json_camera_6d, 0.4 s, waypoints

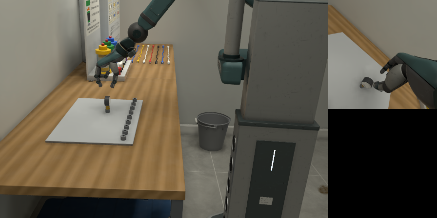R -225 -98 1296, -7 93 37, -100 -8 1, 18, tips 15 24 124, 15 70 125, 6 43 74. Base. Camera 518, 3 -93 -37
{"arm": {"position": [-0.225, -0.098, 1.296], "rotation": [-0.039, 0.366, -0.930, -0.997, -0.080, 0.010], "gripper": 0.018, "thumb": [0.015, 0.024, 0.124], "index": [0.015, 0.070, 0.125], "middle": [0.006, 0.043, 0.074]}, "base": [0.000, 0.000, 0.000]}

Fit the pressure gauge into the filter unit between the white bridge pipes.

{"arm": {"position": [-0.226, -0.049, 1.310], "rotation": [-0.034, 0.367, -0.929, -0.997, -0.079, 0.005], "gripper": 0.016, "thumb": [0.015, 0.027, 0.124], "index": [0.015, 0.068, 0.125], "middle": [0.006, 0.044, 0.075]}, "base": [0.000, 0.000, 0.000]}
